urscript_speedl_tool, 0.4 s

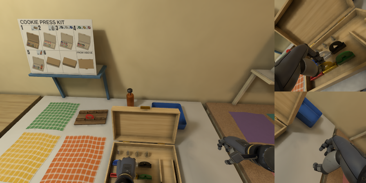R 379 537 236, 0 100 -1, 3 1 100, 27, tips 15 18 124, 15 76 125, 6 44 75, -10 40 66, -22 39 59. L -32 620 193, -5 99 10, -6 9 -99, 0, tips 15 -38 124, 24 -51 126, 7 -51 126, -10 -43 56, -22 -42 51. Base. Head 1 38. Camera 689, 0 62 79, 100 0 0

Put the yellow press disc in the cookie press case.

speedl(in_tool([0.000, 0.000, 0.000, 0.00, 0.00, 0.00]), a=5) # right
rq_move(184) # right
set_thumb([0.000, 0.000, 0.000]) # right
set_index([0.000, 0.000, 0.000]) # right
set_middle([0.000, 0.000, 0.000]) # right
set_ring([0.000, 0.000, 0.000]) # right
set_little([0.000, 0.000, 0.000]) # right
speedl(in_tool([-0.001, 0.002, 0.020, 0.00, 0.00, 0.00]), a=5) # left
rq_move(255) # left
set_thumb([0.000, 0.000, 0.000]) # left
set_index([0.000, 0.000, 0.000]) # left
set_middle([0.000, 0.000, 0.000]) # left
set_ring([0.000, 0.000, 0.000]) # left
set_little([0.000, 0.000, 0.000]) # left
set_base([0.000, 0.000, 0.000])
set_head([0.00, 0.00])
